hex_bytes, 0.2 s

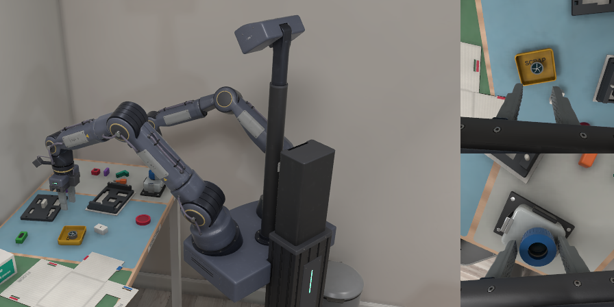R -276 1020 1824, 0 100 0, -41 0 91, 58. L -517 946 1474, 0 100 0, 25 0 97, 40. Base. Camera 1089, 1 45 89, 100 -3 0

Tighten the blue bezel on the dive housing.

7FD8037FC7FE8022E47A2800800800800800800A2A800800800
